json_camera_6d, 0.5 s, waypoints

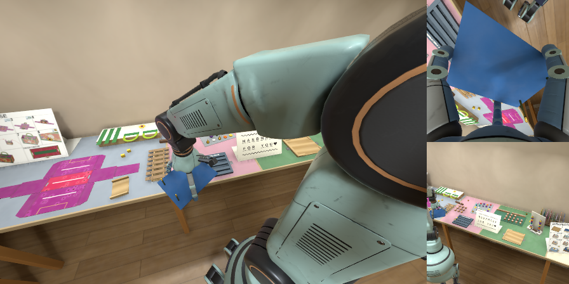R -86 126 529, 2 69 73, -68 54 -49, 142, tips 0 -86 144, 76 42 144, -76 42 144. Base. Camera 682, 0 -74 -67
{"arm": {"position": [-0.086, 0.126, 0.529], "rotation": [0.728, 0.488, -0.481, -0.685, 0.537, -0.492], "gripper": 0.142, "thumb": [0.000, -0.086, 0.144], "index": [0.076, 0.042, 0.144], "middle": [-0.076, 0.042, 0.144]}, "base": [0.000, 0.000, 0.000]}

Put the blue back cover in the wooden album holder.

{"arm": {"position": [-0.085, 0.125, 0.529], "rotation": [0.728, 0.488, -0.481, -0.685, 0.537, -0.493], "gripper": 0.141, "thumb": [0.000, -0.084, 0.145], "index": [0.071, 0.041, 0.146], "middle": [-0.070, 0.041, 0.146]}, "base": [-0.001, -0.053, -0.046]}
